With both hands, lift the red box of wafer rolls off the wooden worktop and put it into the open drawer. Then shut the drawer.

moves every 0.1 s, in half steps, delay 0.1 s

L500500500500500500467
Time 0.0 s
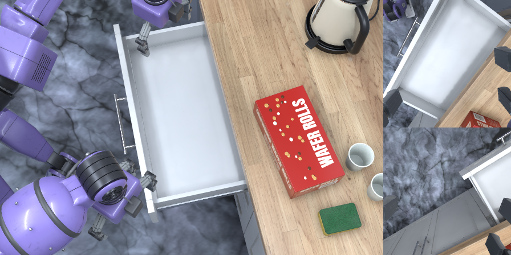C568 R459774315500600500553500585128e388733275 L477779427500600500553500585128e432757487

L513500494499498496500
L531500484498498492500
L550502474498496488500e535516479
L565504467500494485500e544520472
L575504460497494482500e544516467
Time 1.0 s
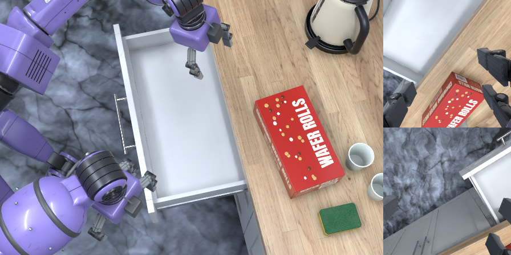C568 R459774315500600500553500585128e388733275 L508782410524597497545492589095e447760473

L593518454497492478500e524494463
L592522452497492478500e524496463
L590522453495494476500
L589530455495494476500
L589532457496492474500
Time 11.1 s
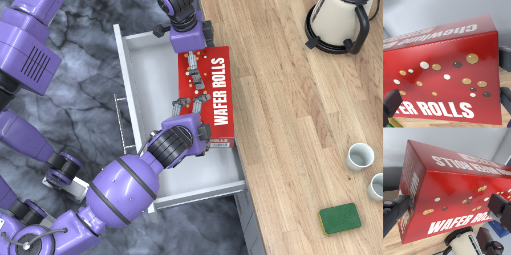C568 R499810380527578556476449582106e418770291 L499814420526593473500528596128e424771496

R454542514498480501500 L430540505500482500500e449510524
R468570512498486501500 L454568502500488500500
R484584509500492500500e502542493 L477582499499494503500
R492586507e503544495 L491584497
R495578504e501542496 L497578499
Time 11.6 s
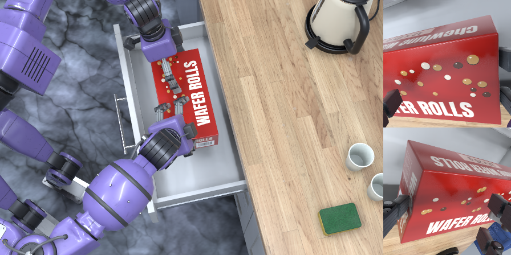C568 R490823382519580558464451579106e418777288 L483827422529593477486528595128e412774502

R495572506e502542499 L497572499
R497568505e503538503 L499566498
R497564503e500536500 L501562497
R499554504e501532502 L501554497
R497552503e501532504 L499548498
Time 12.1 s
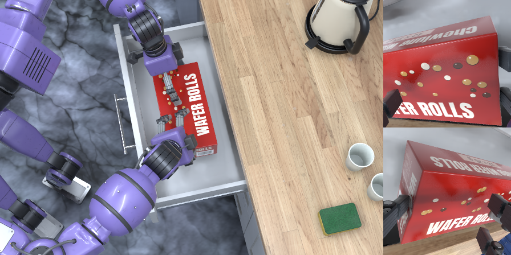C568 R489843382519579558464451579106e418787287 L483847422528593476486529595128e413774501

R497542505e501526504 L499542498
R497538505 L501538497
R497532503 L501530497
R499524503 L501524497
R497518505 L501518497
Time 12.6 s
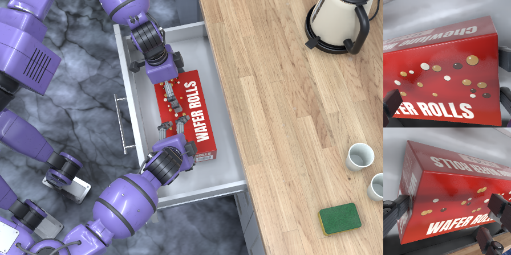C568 R489854382518580558464451579106e418794288 L482859422528593476486529595128e417774500

R497514505 L501512497
R499506503
R500502500 L500500500
R500500494 L498502507
R502500487 L497502516
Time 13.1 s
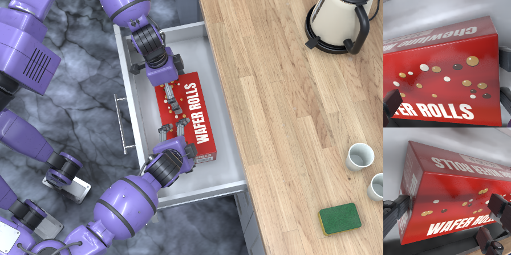C568 R489858382519579558463451579105e418796288 L482861422529593476486528595128e418774500

R503500482 L496500520
R504500480 L498498520
L497500511
hold
L500500500
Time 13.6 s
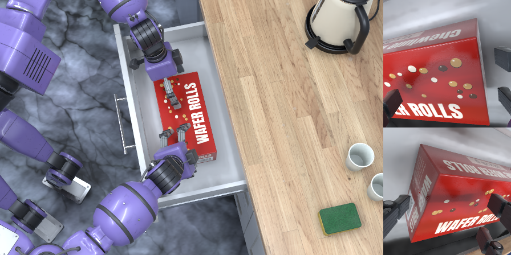C568 R490858378518579558463450579105e417797286 L481862426529593476486529595128e413774502

R500500500
R500496500 L500496500
R500478500 L500480500
R500458500 L500458500
R496438499 L499440503
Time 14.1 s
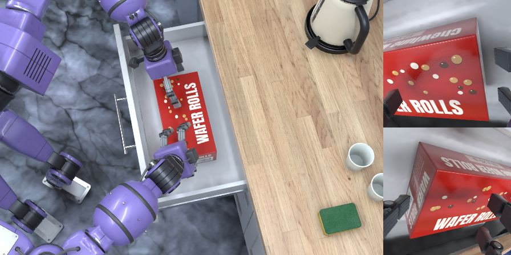C568 R490854378518579558463451579105e417796286 L482859426529593476486529595128e412775502

R488424495498500501460 L498430507
R476414489493500498460e490432480 L499432511
R457416482486500496460e481412474 L498438513
R433432475482500495460 L495448518
R415454468480500496460 L494458521
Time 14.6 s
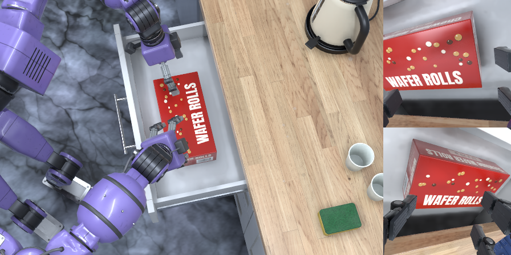C568 R483833375521583552462457582080e414780282 L481841429529593476486529595128e406775504

R405480463480500496460 L496470522
R402498461480500496460 L496482520
R402516461480502496460 L498492513
R403530463480502496472e465464475 L499498504
R408546466480500496500e473474481
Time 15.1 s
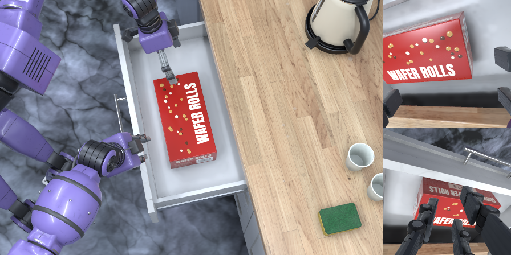C568 R457831366526590536462476589020e403764271 L480835434529593476486529595128e400776506

R417560469480500496500
R433572475478500496500
R450580480478502496500
R473582487478502496500
R494578494480500496500e544532539
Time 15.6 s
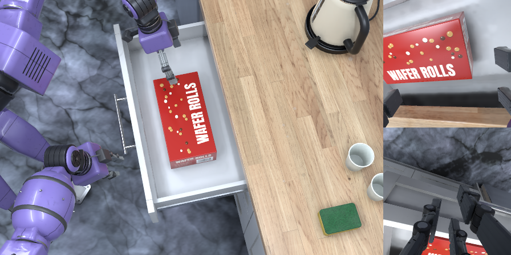C568 R438849359531593517462495592020e401764269 L480835433529593476486529595128e401776506

R510568499484500497500
R522554504491500497500
R529540506496500499500
R532526507
R532512509
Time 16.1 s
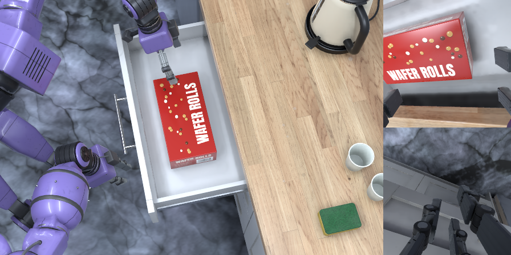C568 R443865359533594508462506592020e411773277 L480835433529593476486529595128e401776506

R532504509
R532502509501500496500
R534502508501500491500
R545502509503500489500
R556504512504500486500
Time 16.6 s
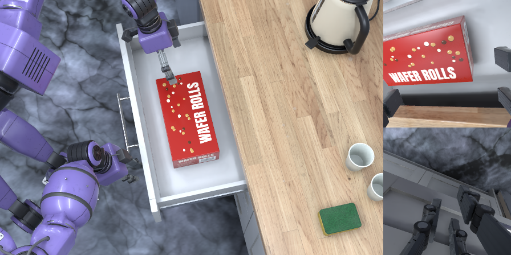C568 R452866361536593508462507592020e413775280 L480835433529593476486529595128e401776506

R570506516505500482500
R583506518505502477500
R595508521505502475500e516528524
R600508523505500475500
R601508523507500475500
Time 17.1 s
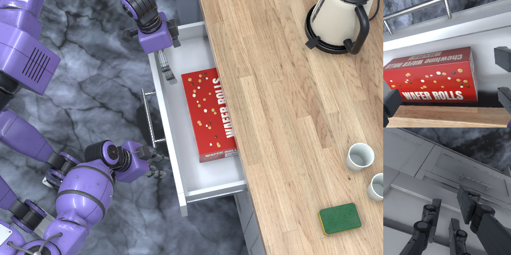C568 R473868366553584511464510593020e416782284 L480835433529593476486529595128e401776506

R600508523507500475500
R600508523506500473500
R601508523506500473500
R601508523506500473500
R600506523507500475500
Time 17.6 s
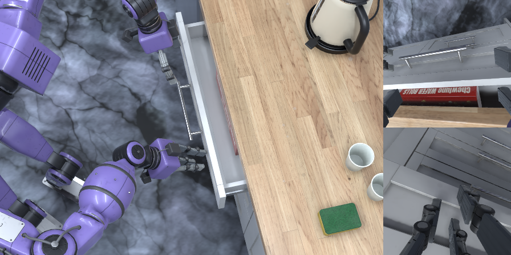C568 R500870372572567516467513594020e420794292 L480835433529593476486529595128e401776506

R591506522507498477500
R581504519506498479500
R561502514504500486500
R545500511
R530498509
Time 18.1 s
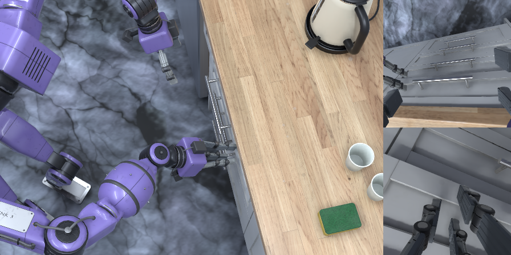C568 R522872377583553518470515594020e422807303 L480835433529593476486529595128e401776506

R523498507
R519500507
R516500503
R511500503
R507500502
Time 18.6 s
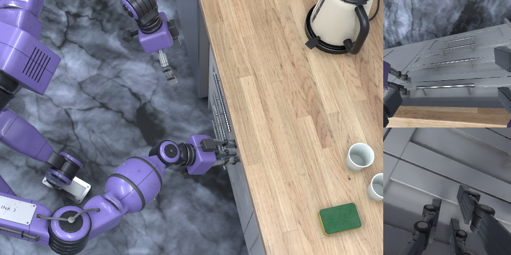C568 R527872378583553519469514594020e424807309 L480835434529593476486529595128e401776506

hold
hold
hold
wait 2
L503502501
hold
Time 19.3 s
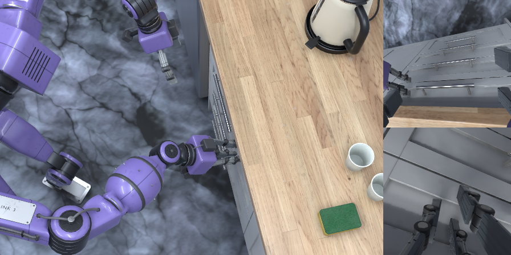C568 R527872378583553519469515594020e424807309 L480835433529593476486529595128e401776506

L502500499
hold
R502500499
R482500495499500504500
R457500490499500509540
R434496483497502511540
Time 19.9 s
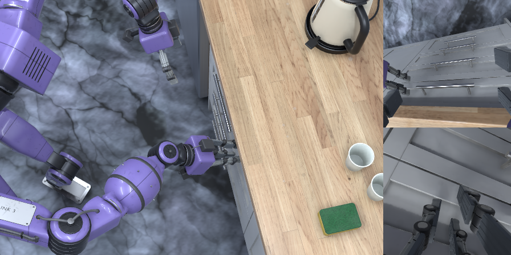C568 R525872378582555519469514594020e424806308 L480835434529593476486529595128e401776506

R421494481497502516540
R421492481495500516540
R428492483495500516540
R434492485497500516540
R446488488498500513540
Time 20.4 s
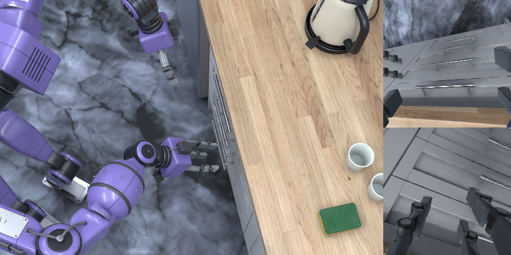C568 R505870373574565516468513594057e421797296 L480835433529593476486529595128e401776506

R457488488497500511540
R466490492499500509540
R480496496500500506536
Re503486503
hold
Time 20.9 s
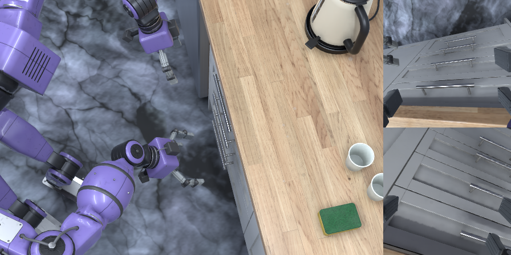C568 R496867371569571516466512593128e420791291 L480835433529593476486529595128e401776506

hold
hold
hold
R500500500
hold
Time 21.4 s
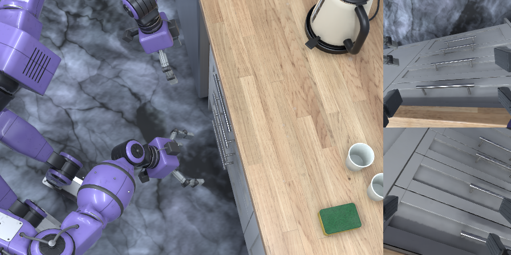C568 R496867371569571516466512593128e420790292 L480835433529593476486529595128e401776506

hold
hold
hold
hold
hold
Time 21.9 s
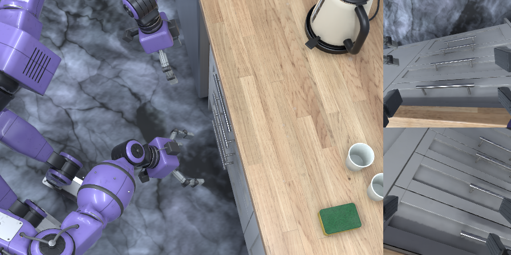C568 R496867371568571516466512593128e420790292 L480835433529593476486529595128e401776506

done
